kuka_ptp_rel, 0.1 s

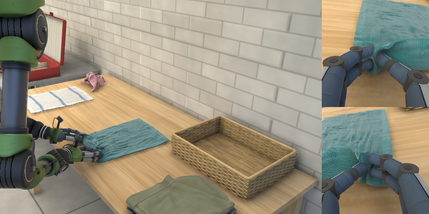R joints -53 -37 102 48 16 61, 352 -73 37, 94 -1 -34, -3 -100 -4, 0, tips 0 -18 143, 12 -2 145, -12 -2 143. L joints -30 -41 105 122 -16 -22, 350 107 38, 93 -3 -38, -3 -100 1, 0, tips 0 9 145, 12 -8 146, -12 -9 147. Torso joints 670. Base. Camera -159 -1152 777, 57 72 -41, 79 -61 2

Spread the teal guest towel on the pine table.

R: PTP_REL {A1 -0.32, A2 -0.24, A3 0.05, A4 0.33, A5 0.34, A6 -0.20}
L: PTP_REL {A1 0.27, A2 -0.26, A3 0.04, A4 0.13, A5 -0.32, A6 -0.26}
